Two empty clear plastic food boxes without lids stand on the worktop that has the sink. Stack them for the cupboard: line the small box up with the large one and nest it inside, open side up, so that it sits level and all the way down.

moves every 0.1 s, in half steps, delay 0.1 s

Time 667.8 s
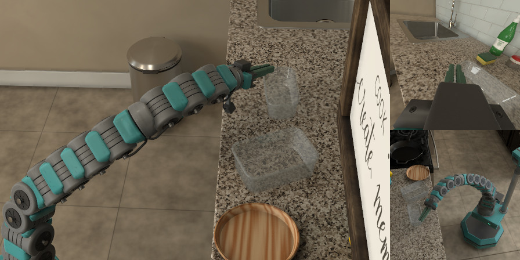C543 R543775603571531563568490427005e440771534

R509454446498536494500
R511458442499536496500
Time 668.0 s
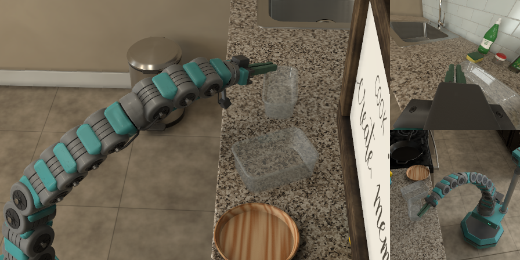C543 R545770598580530552557488419005e436766535

R511464439500536497500
R510470434500536497500
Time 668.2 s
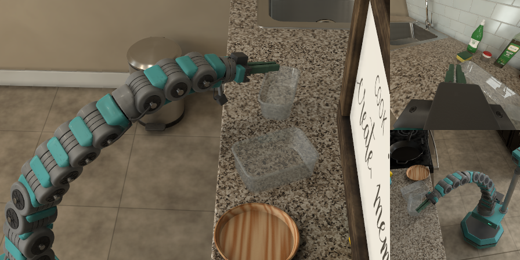C543 R546765591587529540545487412005e432763538

R509474430499536496500
R510478427501536494500
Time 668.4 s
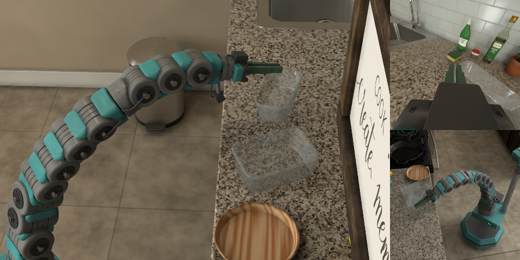C543 R547762584592528528532487406005e429761541

R510484427501536494500
R509488426502536496500
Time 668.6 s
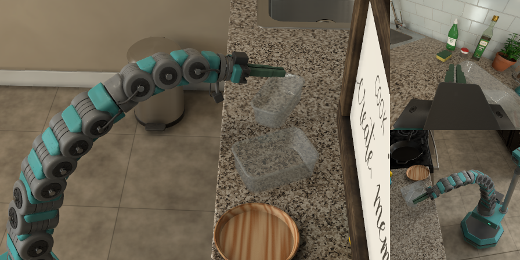C543 R548760578595526518522486403005e428760543

R509490423502536496500
R508492421502536493500
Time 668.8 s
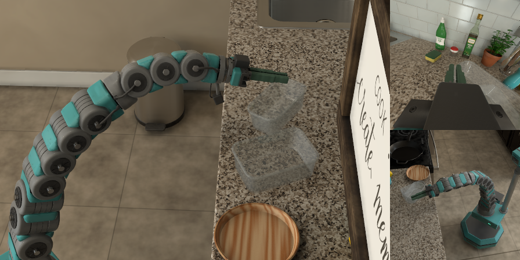C543 R550759568597524502505487401005e427760546

R507494424502536493500
R504500426504536495500
